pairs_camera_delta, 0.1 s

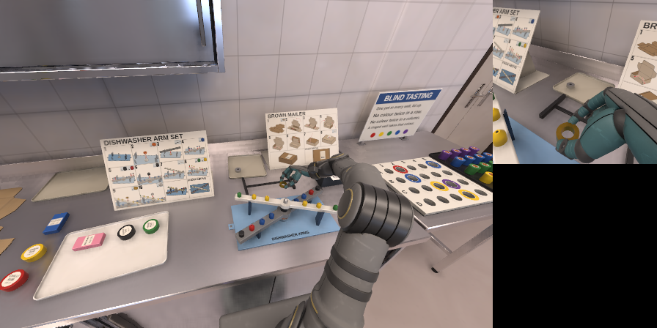R 151 77 716, -60 74 30, -35 -58 74, 13, tips 13 22 104, 14 57 105, 5 38 53. Base. Camera 620, 0 -80 -61

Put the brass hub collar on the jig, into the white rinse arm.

position x=+26 y=+15 z=-49 rotation rx=-0.5 ry=-5.6 rz=-4.2 grip=-13 thumb thumb_x=+2 thumb_y=+13 thumb_z=-4 index index_x=+1 index_y=-12 index_z=-4 middle middle_x=+0 middle_y=+0 middle_z=+0 | base forward=+0 left=+0 turn_left=+0.0
